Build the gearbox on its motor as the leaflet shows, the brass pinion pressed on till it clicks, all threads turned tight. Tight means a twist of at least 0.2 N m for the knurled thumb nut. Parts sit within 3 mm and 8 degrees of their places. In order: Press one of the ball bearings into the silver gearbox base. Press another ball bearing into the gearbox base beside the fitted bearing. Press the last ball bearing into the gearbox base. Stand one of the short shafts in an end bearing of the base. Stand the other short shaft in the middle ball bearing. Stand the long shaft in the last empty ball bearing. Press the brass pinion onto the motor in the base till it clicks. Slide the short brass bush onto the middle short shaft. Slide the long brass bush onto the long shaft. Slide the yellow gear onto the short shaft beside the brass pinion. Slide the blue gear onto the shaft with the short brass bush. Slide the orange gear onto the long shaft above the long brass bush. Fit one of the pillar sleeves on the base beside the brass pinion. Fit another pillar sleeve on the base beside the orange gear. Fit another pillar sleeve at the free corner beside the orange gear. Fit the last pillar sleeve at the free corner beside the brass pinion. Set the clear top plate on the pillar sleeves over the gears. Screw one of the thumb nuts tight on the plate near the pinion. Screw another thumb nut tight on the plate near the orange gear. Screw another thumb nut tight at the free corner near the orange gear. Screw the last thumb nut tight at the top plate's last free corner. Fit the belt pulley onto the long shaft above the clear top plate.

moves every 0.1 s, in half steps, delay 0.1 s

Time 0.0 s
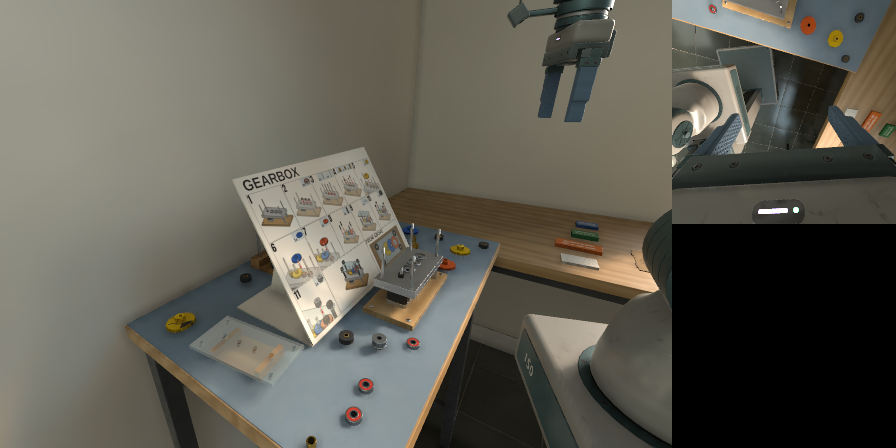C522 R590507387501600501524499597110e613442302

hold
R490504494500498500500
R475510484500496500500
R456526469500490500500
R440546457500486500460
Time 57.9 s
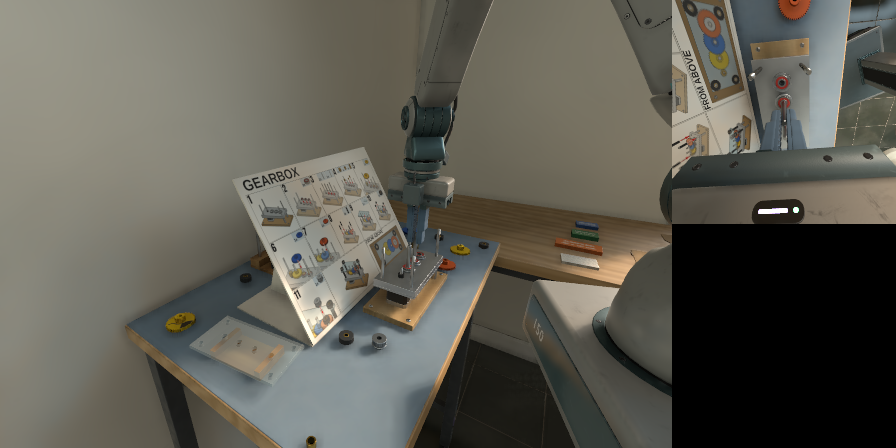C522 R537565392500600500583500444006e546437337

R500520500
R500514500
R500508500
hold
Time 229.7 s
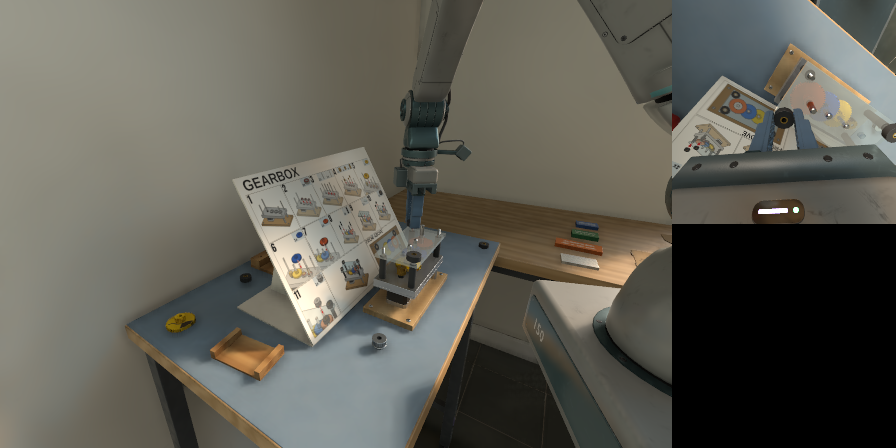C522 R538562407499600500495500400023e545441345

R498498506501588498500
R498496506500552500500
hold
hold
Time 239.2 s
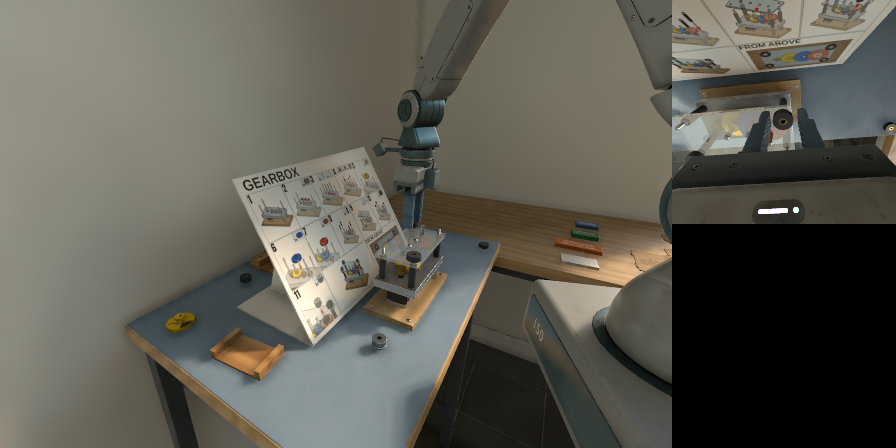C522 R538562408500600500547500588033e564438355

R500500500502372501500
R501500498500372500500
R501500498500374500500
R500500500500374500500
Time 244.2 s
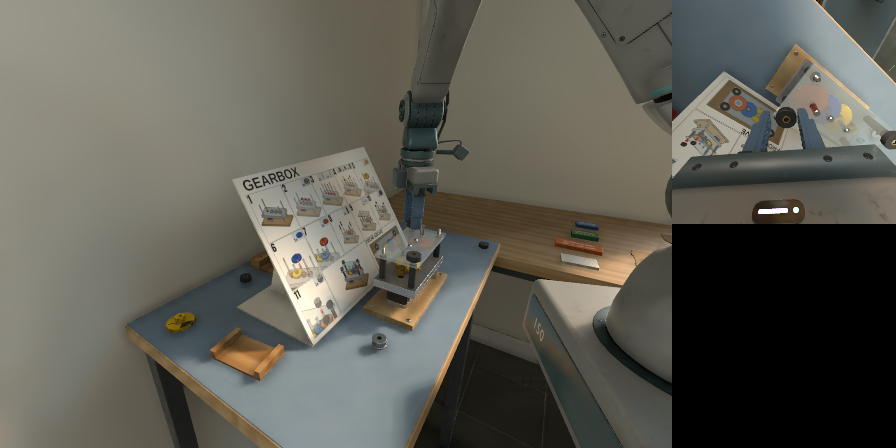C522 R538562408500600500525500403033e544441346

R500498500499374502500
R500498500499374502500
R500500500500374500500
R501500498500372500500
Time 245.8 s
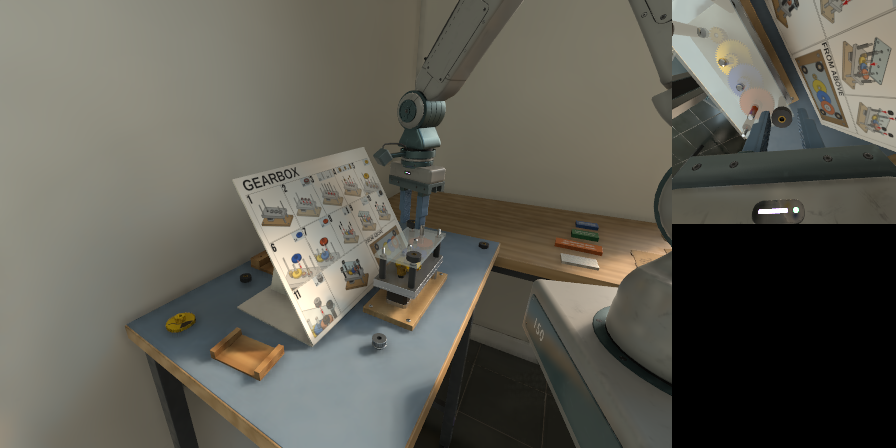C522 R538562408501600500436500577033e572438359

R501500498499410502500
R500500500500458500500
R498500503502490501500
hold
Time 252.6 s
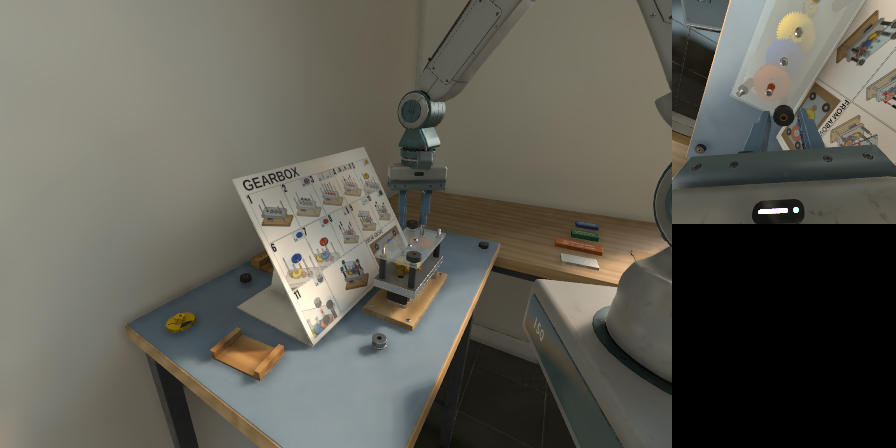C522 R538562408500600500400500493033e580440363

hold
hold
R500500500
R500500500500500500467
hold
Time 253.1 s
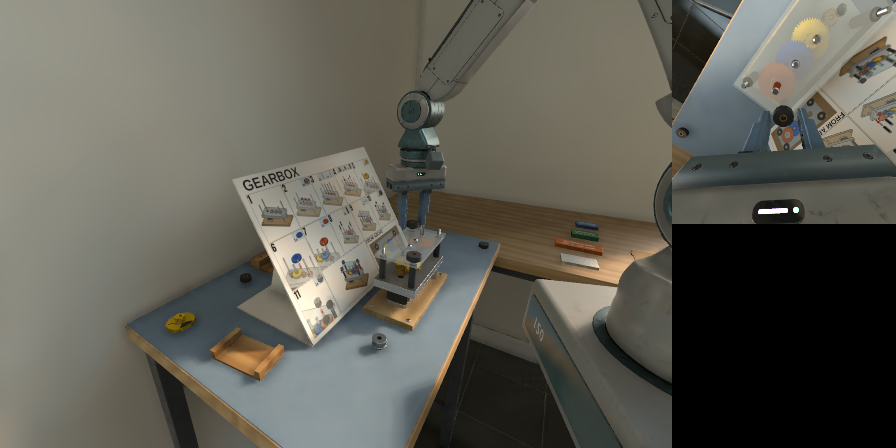C522 R538562407500600500402500479033e582440364

R500500500
hold
R500500500500518500500
R500500500500548500500
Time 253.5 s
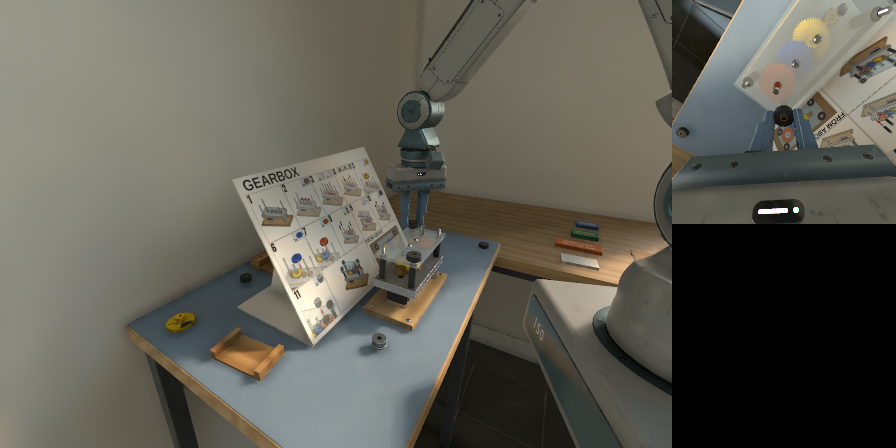C522 R538562408500600500402500479023e582440364

R500500500500582500500
R500500500500608500500
R498500499500622500500
R497500501500626500500
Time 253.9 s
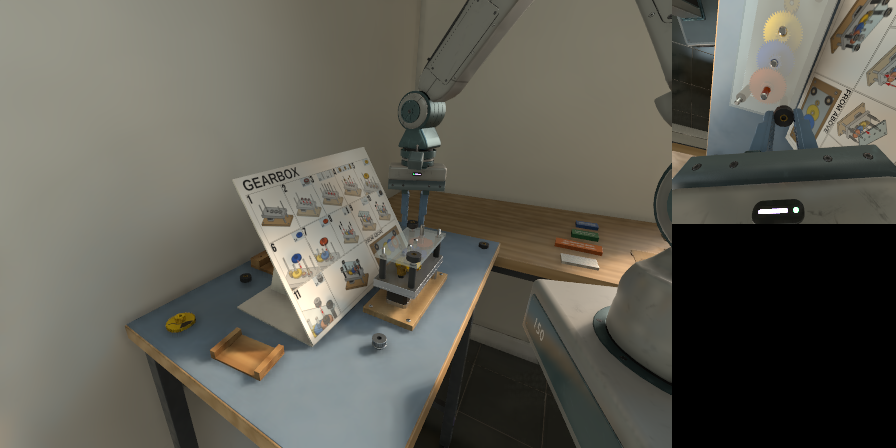C522 R539562408500600500404500529023e577439362

R497500501500628500500
R496500502501628498500
R496500502501628498500
R495500504500626500500
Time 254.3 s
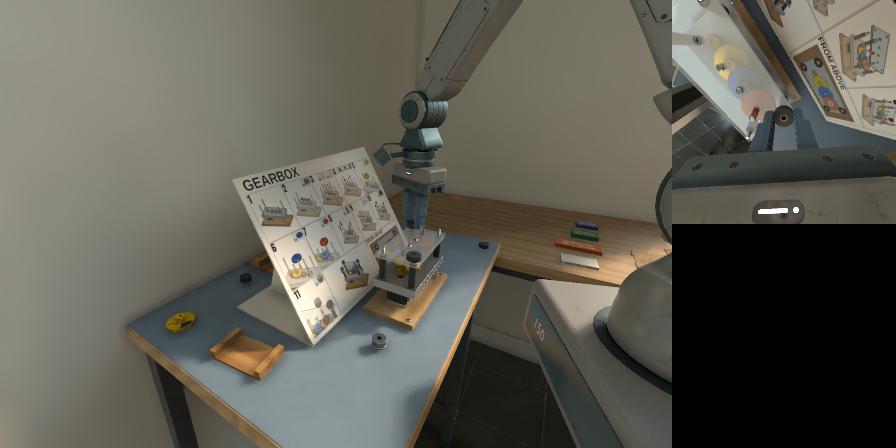C522 R539562407500600500463500593023e571438358

R495500504500626500500
R494500506500628500500
R494500506500628500500
R495500508500628500500e472504489
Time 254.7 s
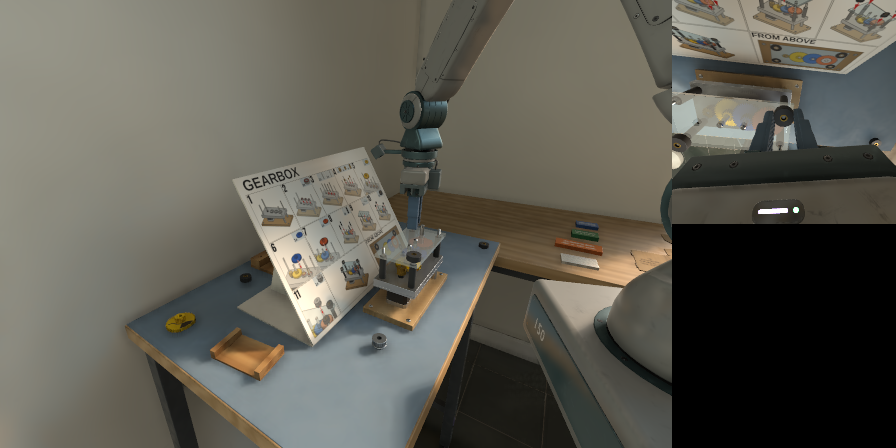C522 R539562407500600500549500587023e564438355

R495500508501628498500e472504489
R496500509501628498500
R496500509503628499500
R496502509503628499500
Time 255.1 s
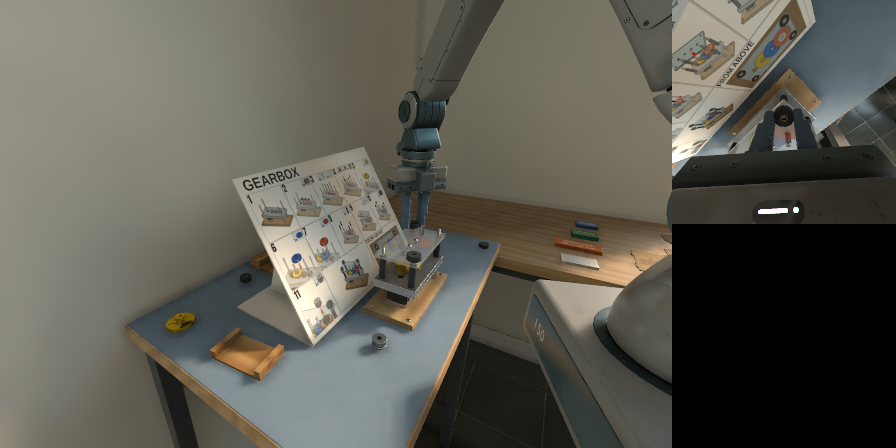C522 R538562406500600499599500516023e558438352

R498500511501618498500
R499500509501602498500
R499500509501584498500
R501500510502570497500
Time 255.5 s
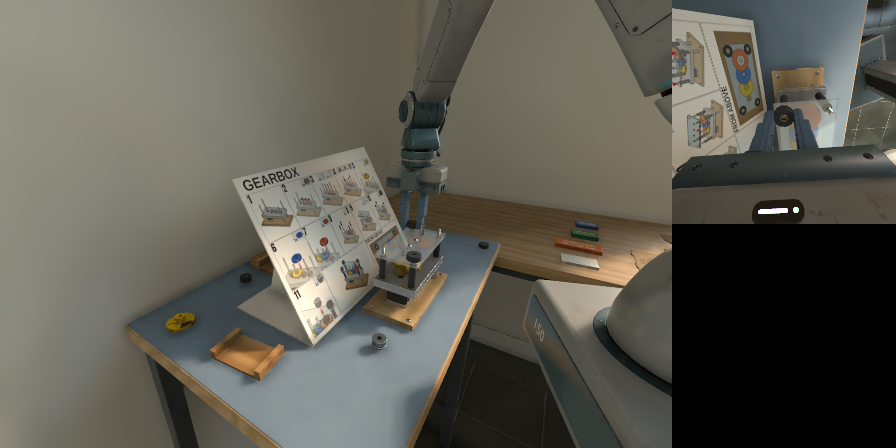C522 R538562406499600499579500438023e552439349

R502500508502562497500
R502500508501558498500
R502500508501558498500
R502500508501560498500
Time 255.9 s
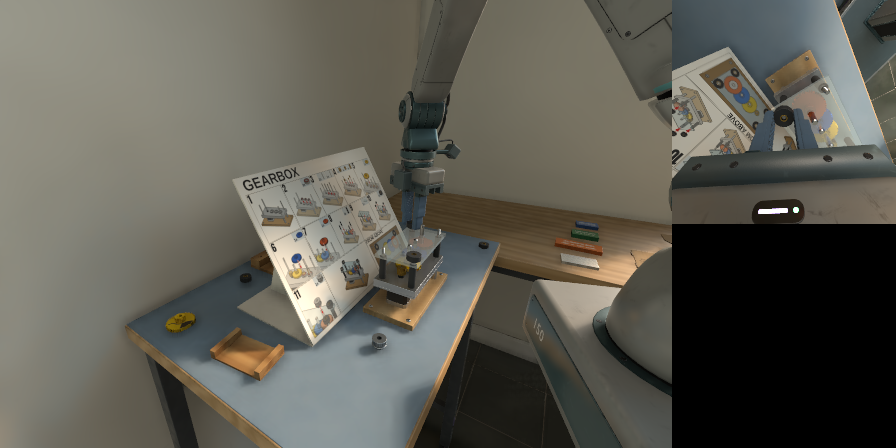C522 R538562407499600499543500410023e547440347

R503500507501560498500
R503500507501558498500
R503500507501558498500
R503500507501560498500
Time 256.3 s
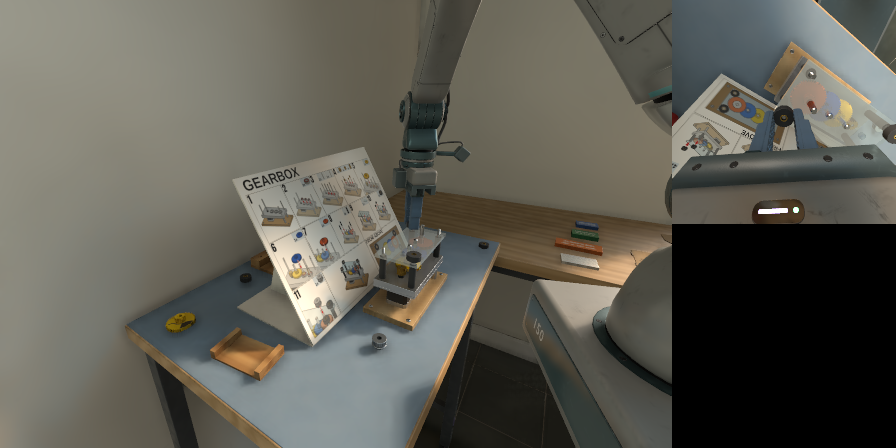C522 R538562407499600500502500400023e544441345

R503500507499560497500
R502500504499560497500
R502500504501560498500
R502500504501560498500
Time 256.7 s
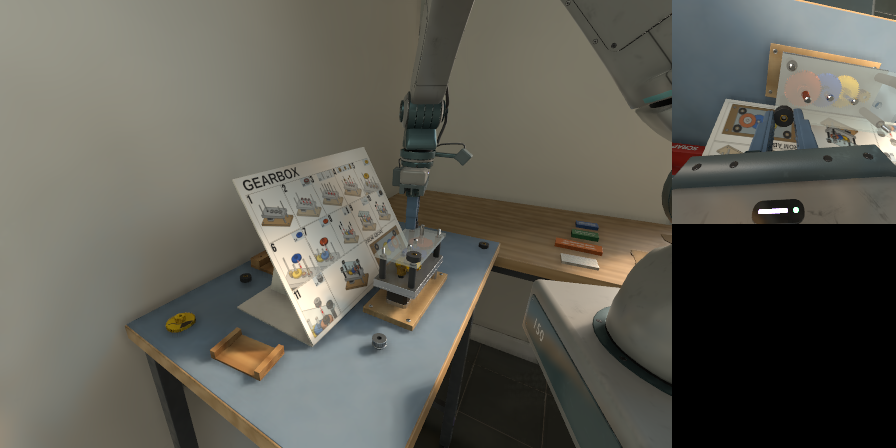C522 R538562407499600500462499408023e539443344

R502500504501546498500
R502500504501526498500
R500500500500490500500
hold
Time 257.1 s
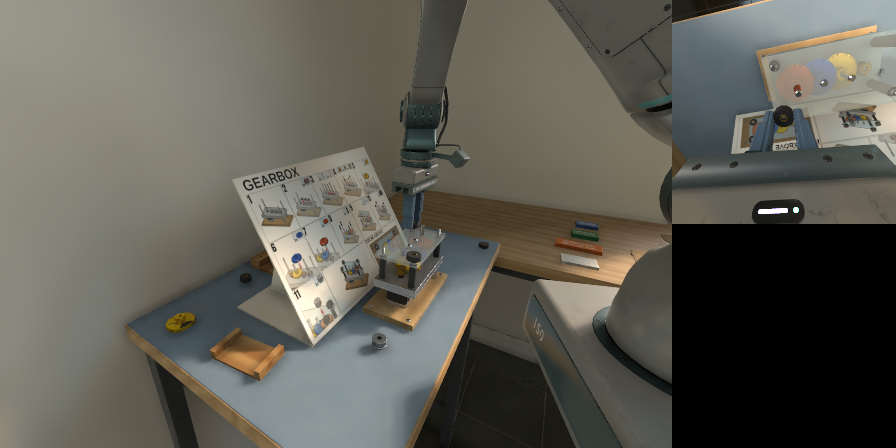C522 R538562407500600500436500423023e536445342

hold
hold
hold
R500500500500498500512
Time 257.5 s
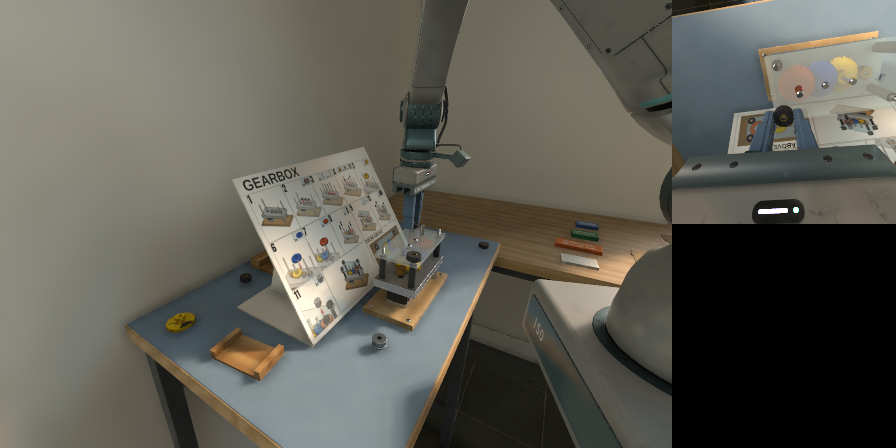C522 R538562407500600500440500420023e537445342

hold
hold
hold
R500492500
R502474501500496500500
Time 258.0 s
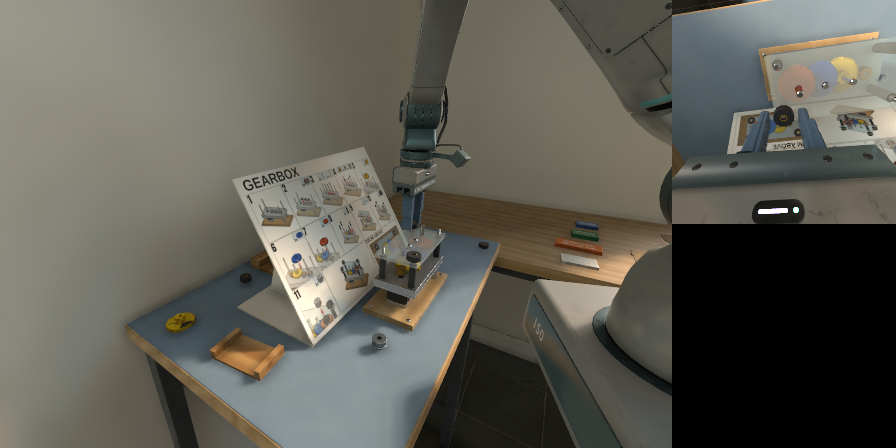C522 R538562407500600500441500419035e537444342

R510458506500480500509
R533450519500452500500
R559462533500428500500
R580490546499414502500
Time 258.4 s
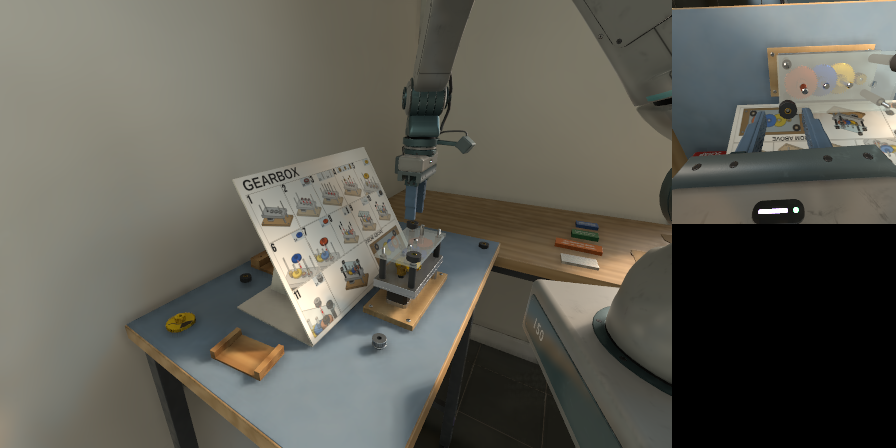C522 R540555409500600500454500411044e541441341

R586518551500410500500
R587538553500410500500
R585546550502410501500
R585548550502408501500
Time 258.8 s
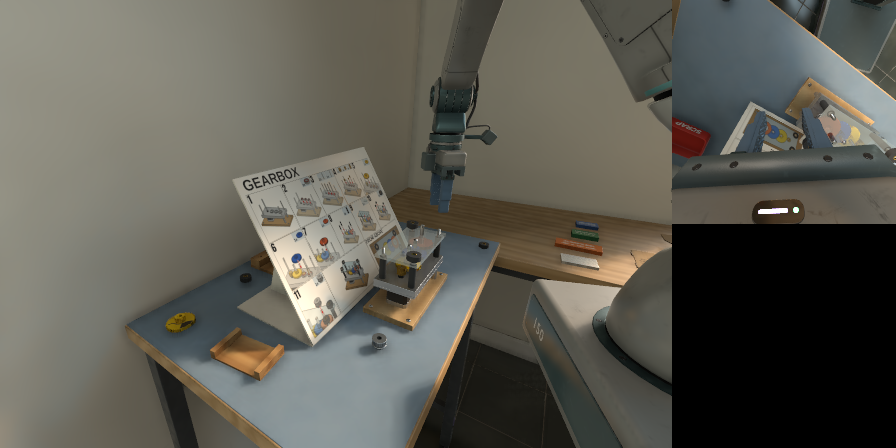C522 R557557419500600499514499401044e552441353

R585548550500408500500
R585548550500408500500
R583550548500408500500
R584552547502408501500
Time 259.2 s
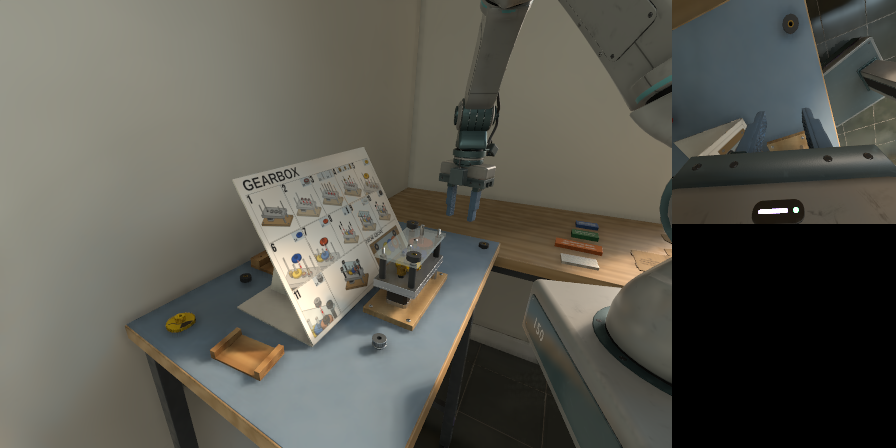C522 R574567429500600499571499429044e563447368

R580554546502410501500
R573558542502414501500
R558556535503426499500
R536546521501450498500
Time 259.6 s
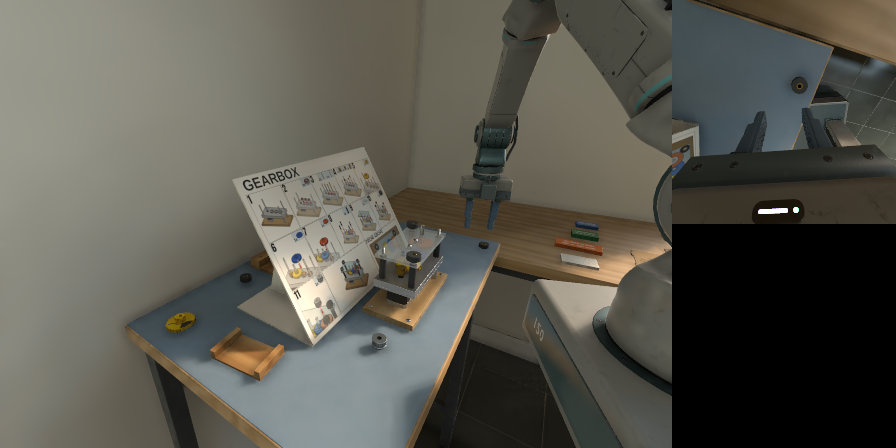C522 R591578438500600499599500485044e578455380

R517530511500470500500
R507516504500486500500
R503508502502494501500
hold
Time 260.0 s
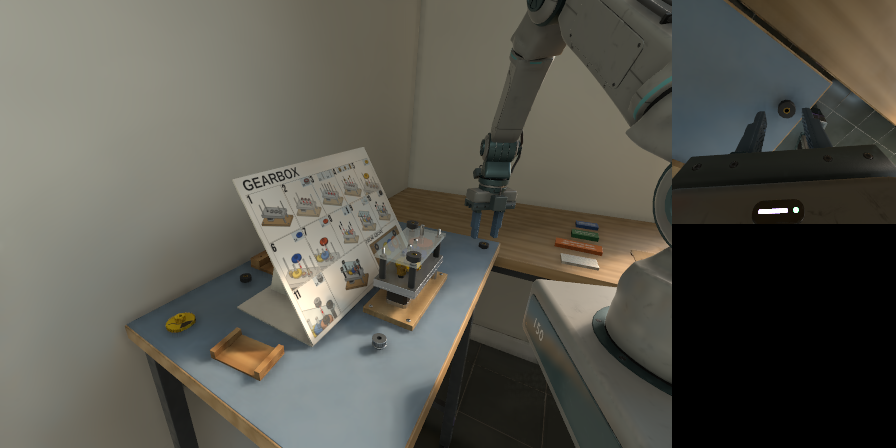C522 R596585442500600499599500511044e584460385

hold
hold
R501508498
R503518495
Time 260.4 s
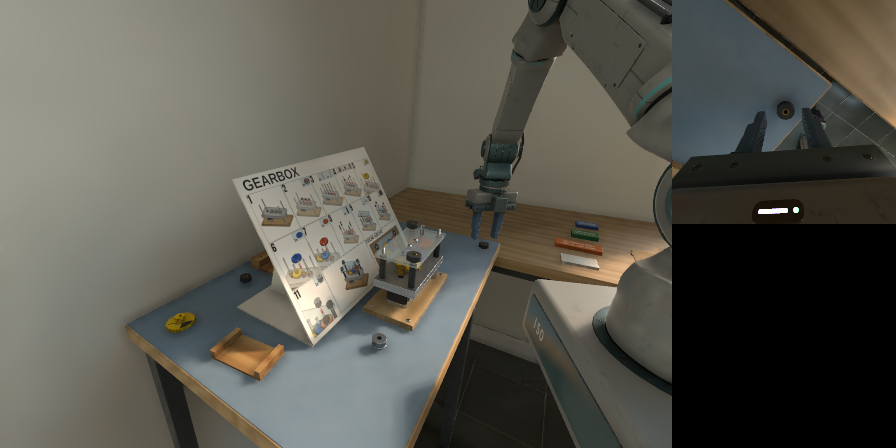C522 R596586442500600500599500511044e584460385

R503526495
R501526498
R500520500
R500512500
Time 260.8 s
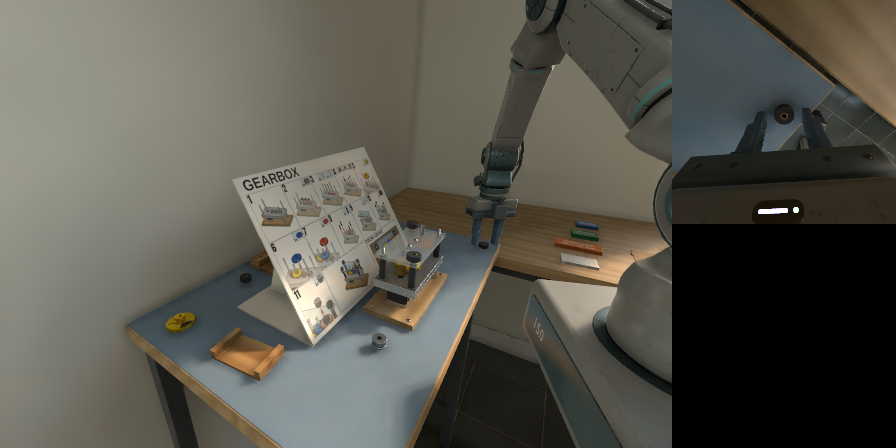C522 R597591441500600500599500511044e585463387

hold
R500502500500500500460
R500500500500500500460
R500500500500500500471
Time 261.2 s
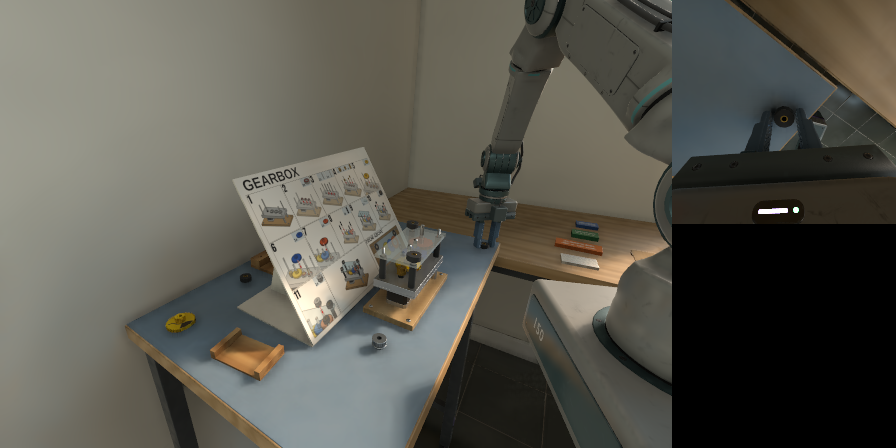C522 R597592441500600500599500511024e585464388

hold
R500498500500498500500
R498484496500488500500
R492468490500474500500
R480456480500450500500
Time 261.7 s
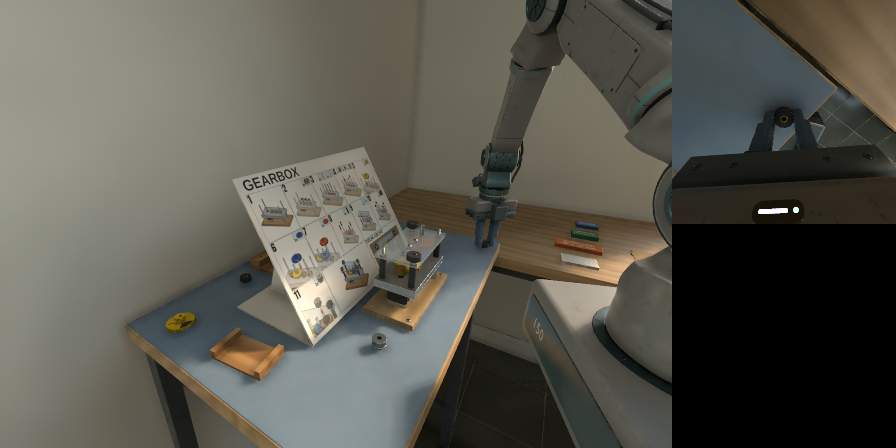C522 R596590441500600500599500517024e585463387

R469452471500426500500
R460452462500410500500
R456452458500406500500
R454456454500406500500
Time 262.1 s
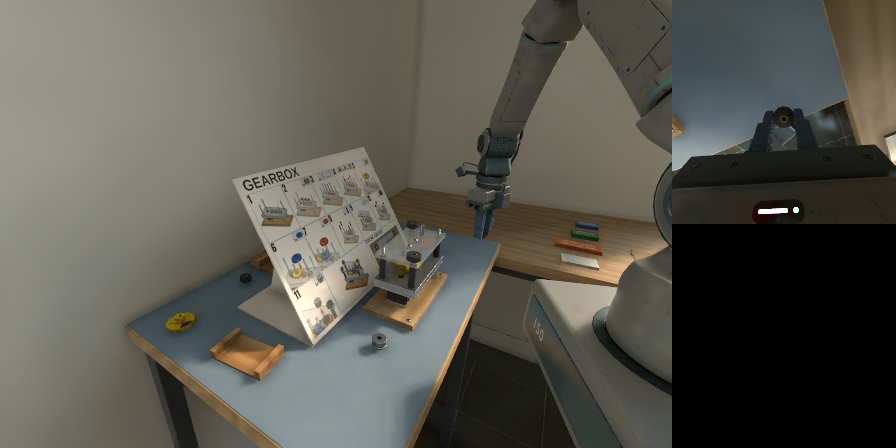C522 R590581434500600500577500564024e587454380

R454460454500406500500
R452462453500406500500
R450462452500404500500
R450462452500404500500
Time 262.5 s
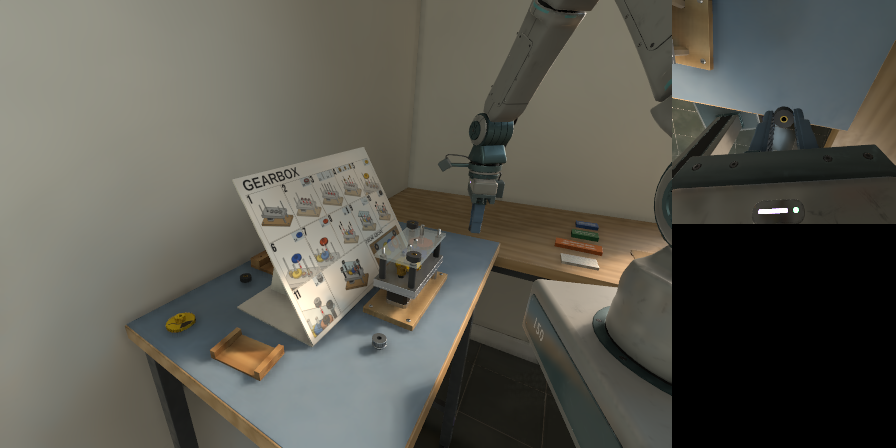C522 R580572425500600501520499598024e588445371

R452462453500406500500
R451464454497406501500
R451464454497406501500
R449464453500406500500
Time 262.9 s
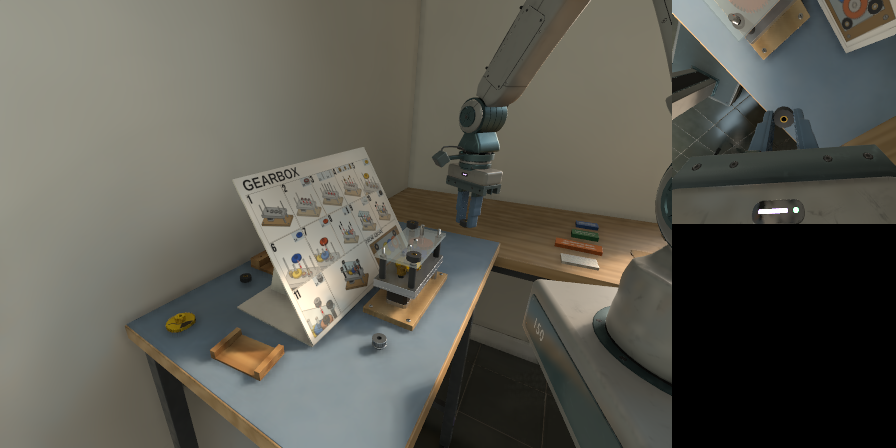C522 R570565415500600500454500589024e590439363

R450464452502406501500
R449466450499404502500
R450470452499406502500
R450476452499410502500
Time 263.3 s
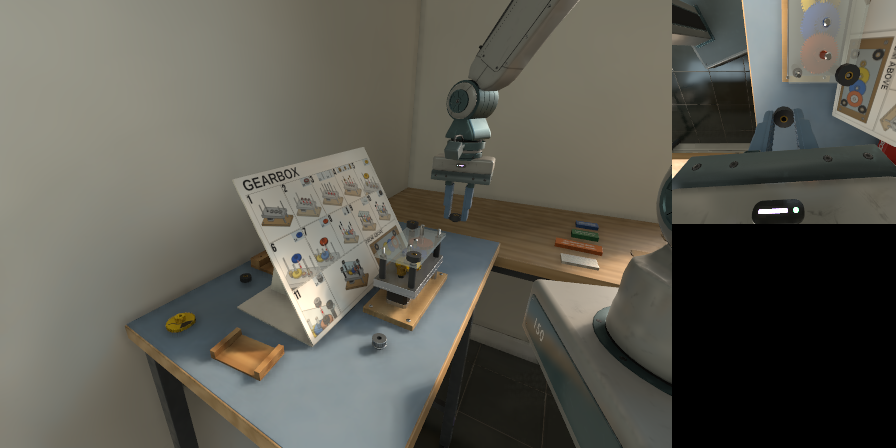C522 R560557405500600500409500541024e590434355

R454484454500416500500
R465498466500438500500
R479512482500464500500
R491514492499482502500
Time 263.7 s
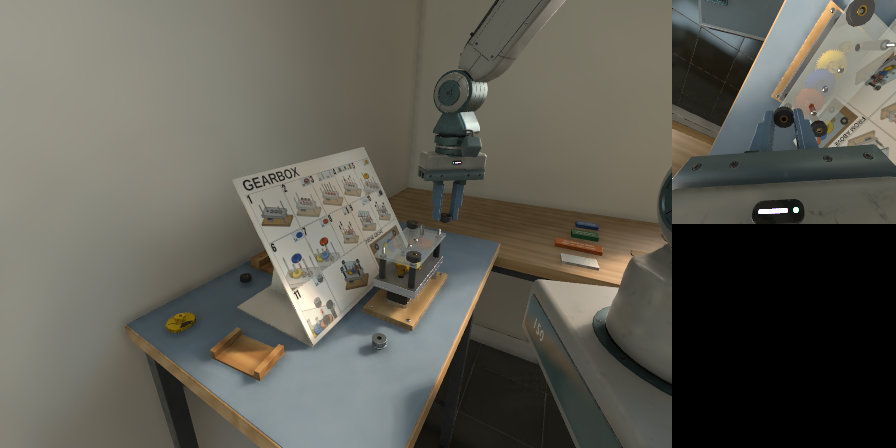C522 R551555397500600501400500491024e590432350

R498508496
R500502500500498500500
R500500500
hold
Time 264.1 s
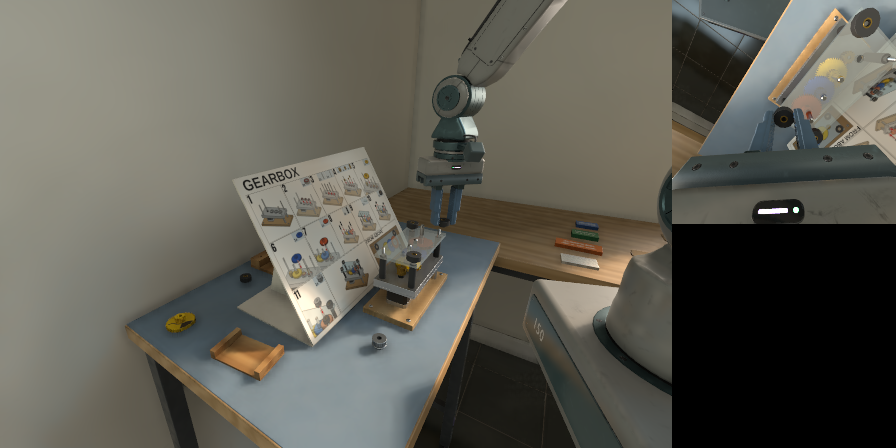C522 R551557396500600500401500485024e590433352

hold
R499504509
R498510518
R496512517
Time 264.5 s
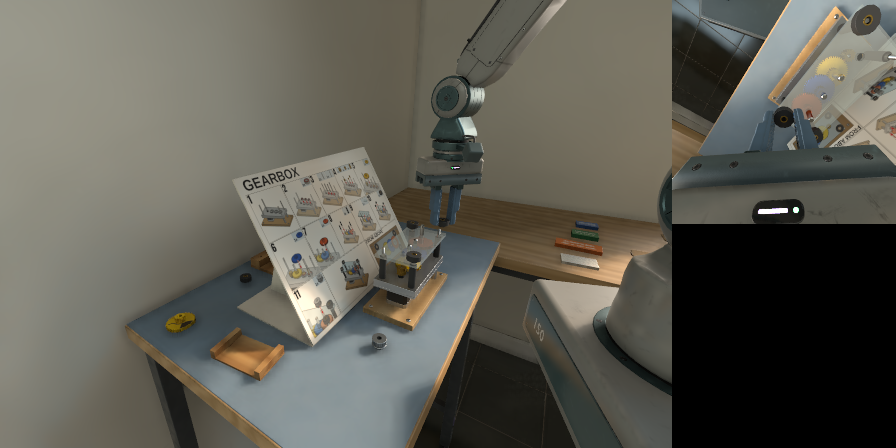C522 R551557397500600500401500486024e590433352

R497510508
R501506503
R502508501
R502508501
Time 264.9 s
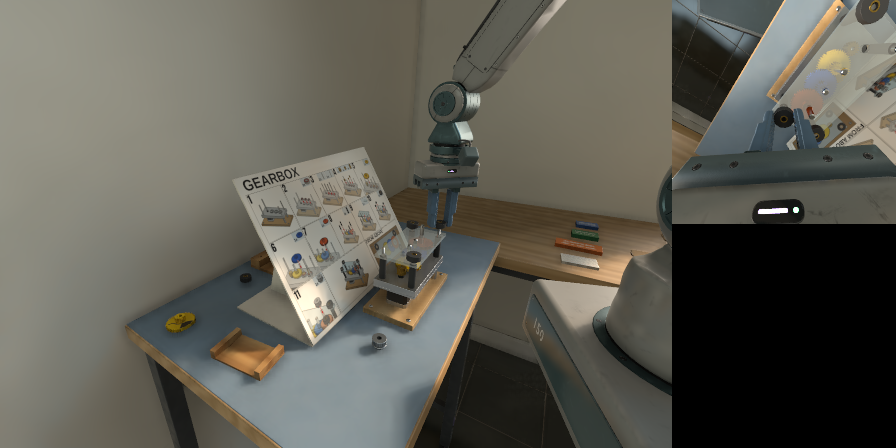C522 R550559399500600500401500486024e590435355

R500508500
hold
hold
hold
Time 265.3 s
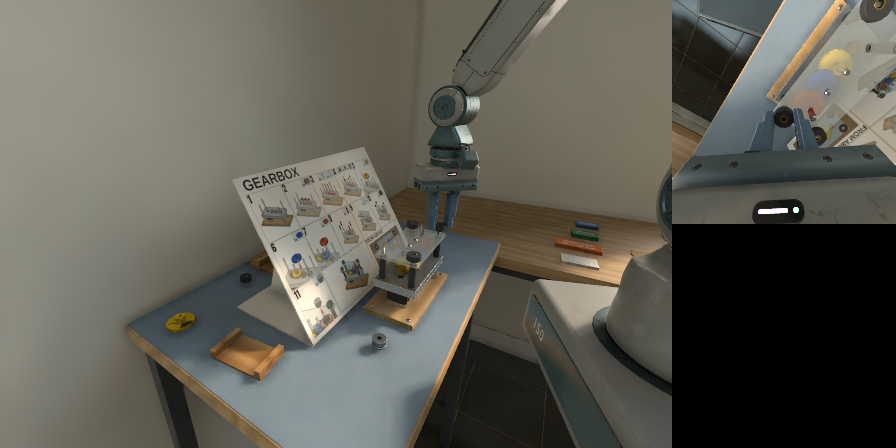C522 R550561399500600500401500486024e590435356

R500504500
R500506500
R500506500
R500502500500504500500
R500502500500532500500
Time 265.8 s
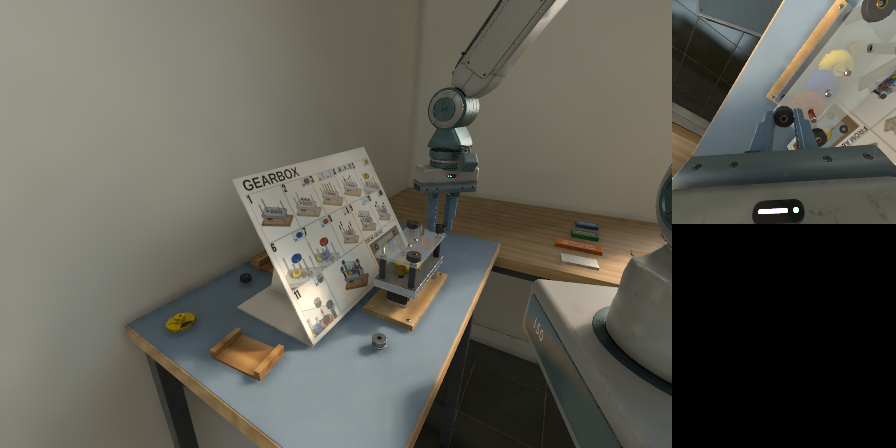C522 R550561399500600500401500486023e589435357

R500502500500564500500
R500502500500596500500
R500502500500616500500e475496491
R500502500500626500500
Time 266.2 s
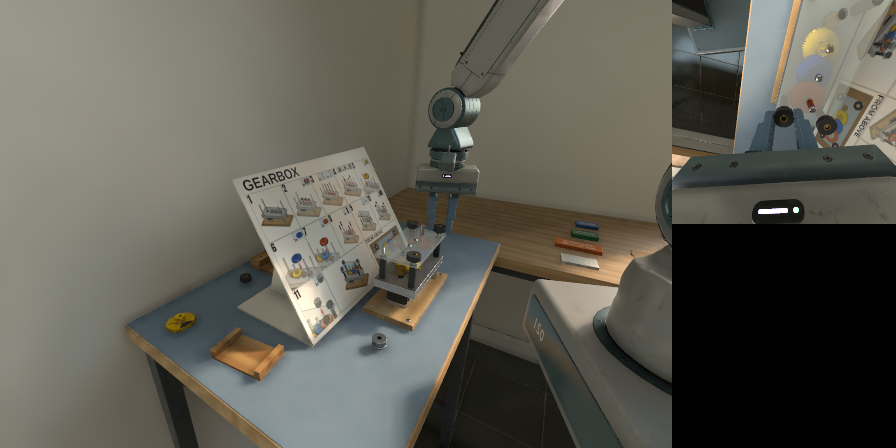C522 R550561399500600500406499535023e586435355

R500502500500628500500
R499502502498628499500
R499502502498628499500
R499502502500628500500
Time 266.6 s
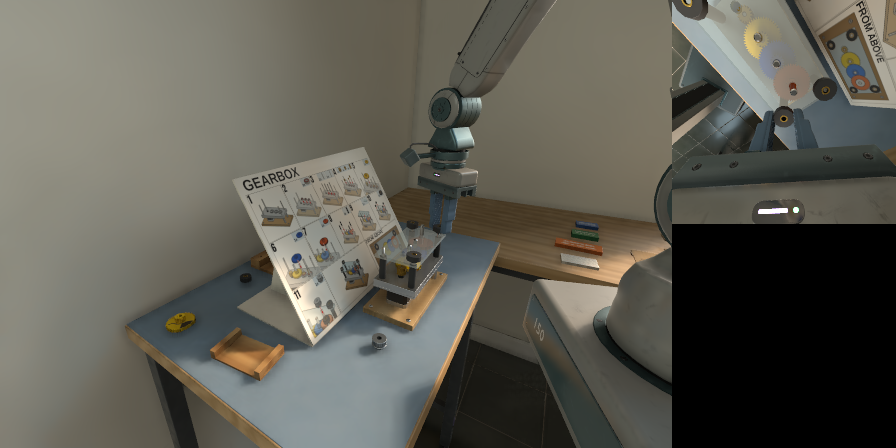C522 R551561399500600500468500595023e580434353

R498502503501628498500
R498502503499628497500
R498502503500628500500
R498502503500628500500
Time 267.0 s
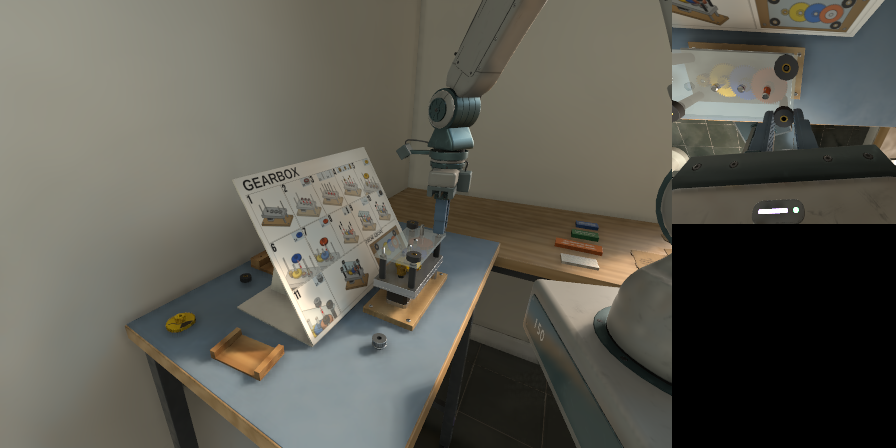C522 R551562399501600500554500584023e574433350

R498502503500628500500
R500502504500628500500
R498502506501628498500
R500502504501628498500
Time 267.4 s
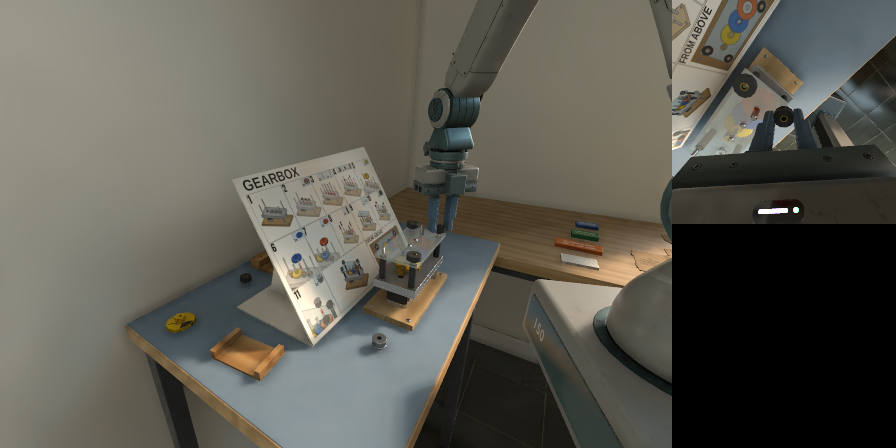C522 R550562398500600500599500511023e568433348

R500500504500628500500
R500500504500630500500
R501500506501630498500e474504493
R501500506501628498500
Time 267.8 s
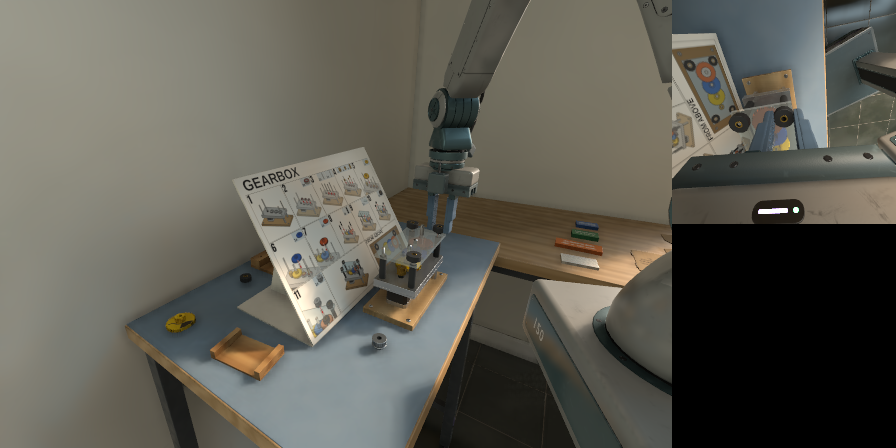C522 R550562399500600499570500428023e562434346

R501500506501628498500
R502500504499628497500
R502500504499626497500
R501500503498610499500
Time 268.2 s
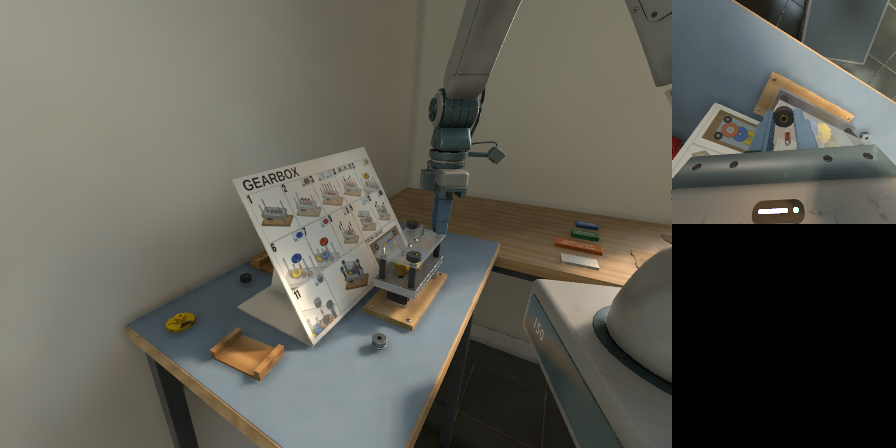C522 R550562399499600500488500401023e556435344

R501500503500588500500
R501500503500552500500
hold
hold
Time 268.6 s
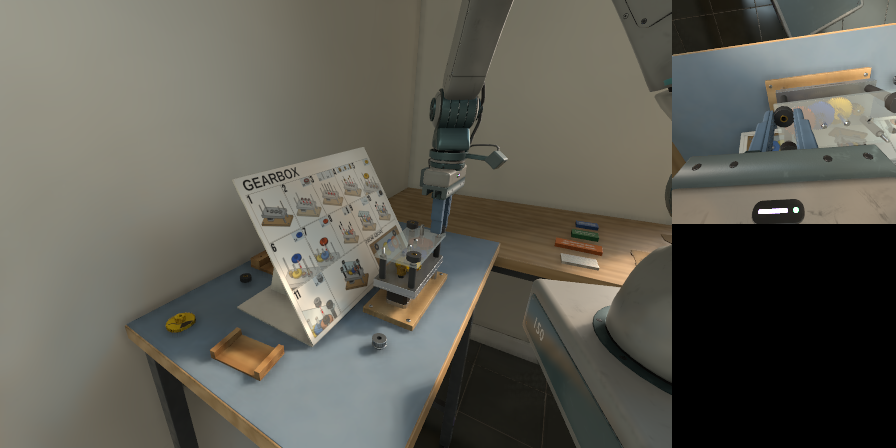C522 R550562399499600500440500420023e551436342

hold
R502500501498500499510
hold
hold
R500500500500498500500
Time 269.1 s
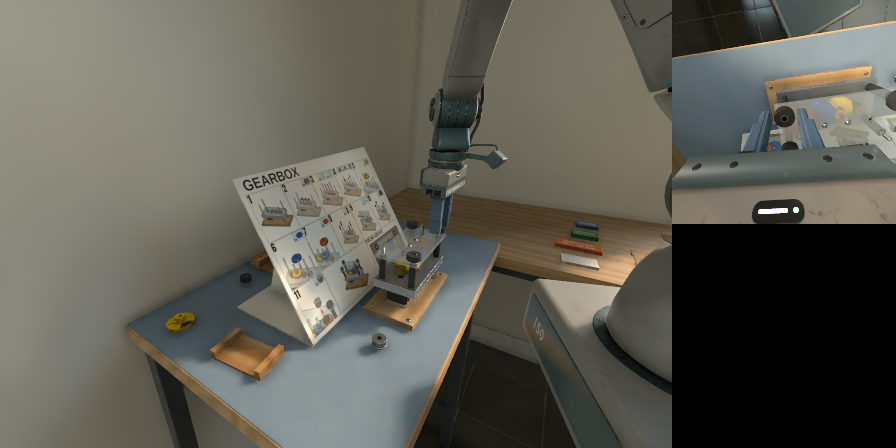C522 R550562399500600500440500420033e550436342

R500500500500472500500
R500500500500426500500
R502500501500390500500
R500500500502376501500
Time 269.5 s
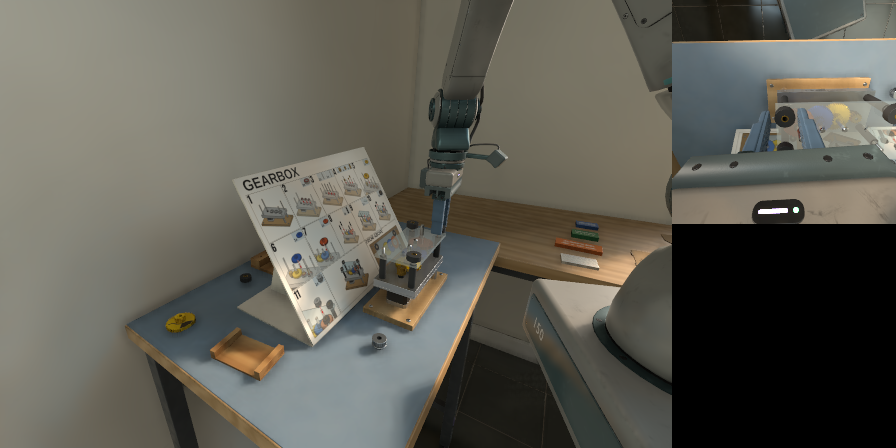C522 R550562399500600499459499409033e552436343

R500500500502372501500
R501500498499372502500
R500500500500372500500
R500498500500374500500
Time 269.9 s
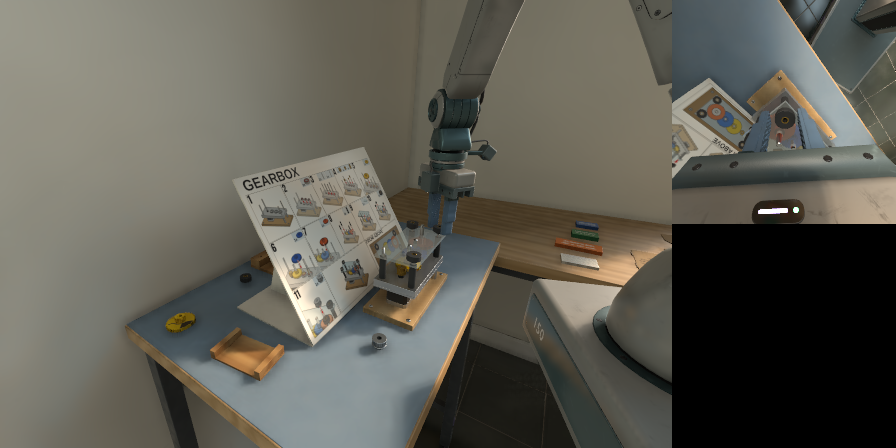C522 R550562399500600500545500411033e559434345

R500500500500374500500
R500500500500372500500
R500500500500372500500
R500500500500372500500
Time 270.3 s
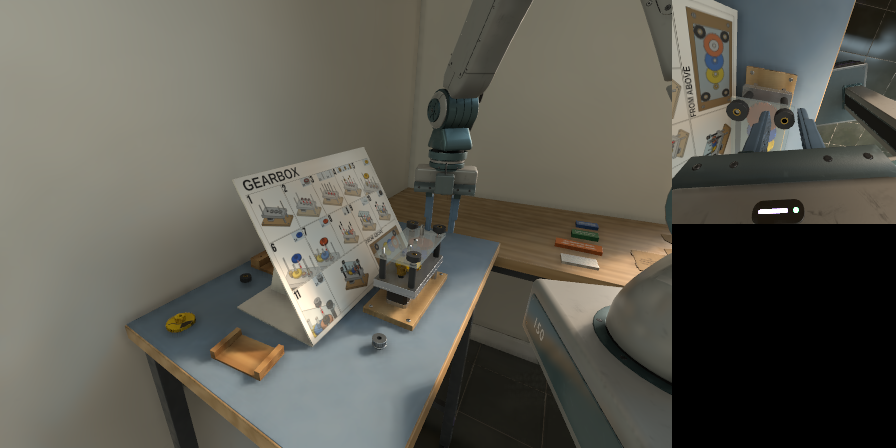C522 R550562399500600500598500479033e565433347

R500500500499374502500
R500500500499374502500e536500514
R500500500500374500500
R500500500500372500500
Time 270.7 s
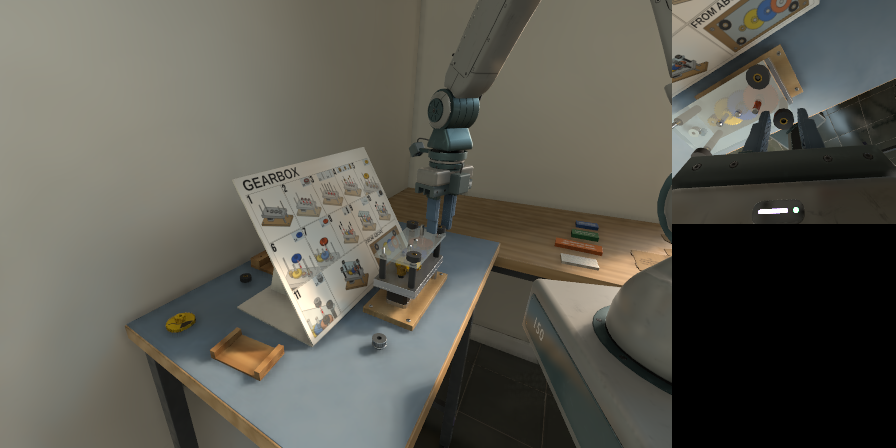C522 R550562399500600500577500563033e571433350

R500500500500372500500
R500500500500372500500
R501500498500374500500
R501500498499374502500
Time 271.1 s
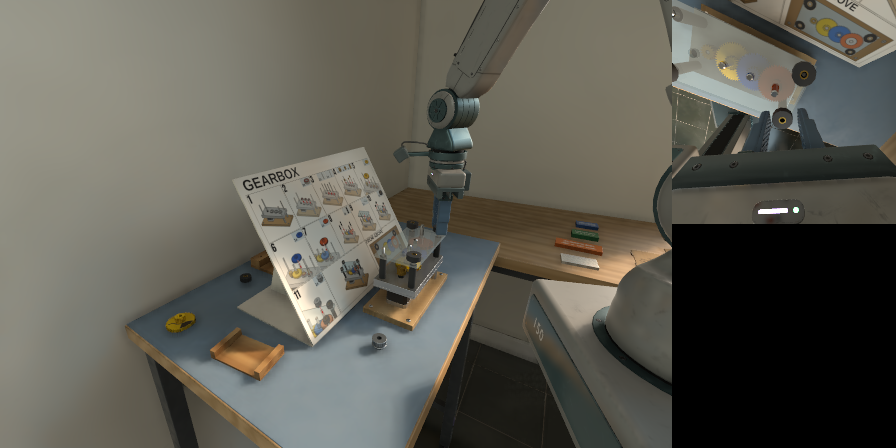C522 R550562399501600500498500600033e577433352

R500500500499374502500
R500500500499374502500
R500500500502400501467
R500500500502448501500
